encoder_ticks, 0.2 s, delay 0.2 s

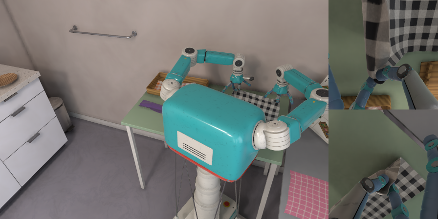R joints 88 36 -75 76 86 -83 -132, 561 -116 148, 14 2 -99, -97 -18 -14, 0, tips 0 2 123, 76 0 122, 0 9 128, -75 0 122. L joints 92 42 -80 87 97 -84 121, 501 131 152, 0 -1 -100, -52 -85 1, 0, tips 0 -5 113, 99 0 106, 0 -17 119, -96 0 108. Torso joints 421. Base. Camera -736 -462 1095, 55 56 -62, 66 -75 -9
3051,2458,1200,2916,3031,1098,544,0,0,2,123,76,0,122,0,9,128,-75,0,122,3090,2530,1133,3041,3157,1095,3429,0,0,-5,113,99,0,106,0,-17,119,-96,0,108,421,0,0,2048

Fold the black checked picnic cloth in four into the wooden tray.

3032,2423,1190,2857,3019,1114,515,0,0,23,105,76,0,122,0,-33,95,-75,0,122,3064,2510,1122,3000,3137,1115,3445,0,0,-8,111,98,0,107,0,-7,114,-96,0,108,421,0,0,2048
